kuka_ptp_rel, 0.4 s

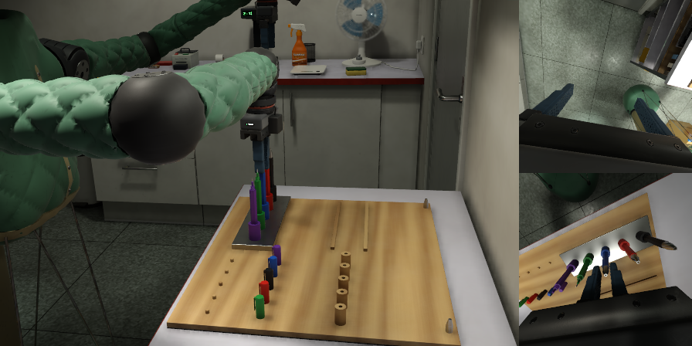R joints 96 24 -93 115 -86 87 -79, 620 75 148, 0 0 -100, 19 98 0, 17. L joints -13 85 40 108 94 -117 17, 538 692 320, 0 0 -100, 0 -100 0, 110. Torso joints 603. Base. Camera 842 -1095 555, -18 92 -34, 98 18 -4

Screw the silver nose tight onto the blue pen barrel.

R: PTP_REL {A1 -0.78, A2 0.09, A3 0.95, A4 0.04, A5 -0.34, A6 0.83, A7 -42.94}
R: GRIP(0.2)
L: PTP_REL {A1 0.03, A2 0.08, A3 0.01, A4 -0.05, A5 0.08, A6 -0.02, A7 0.01}
SET_torso({t1 -1.0})
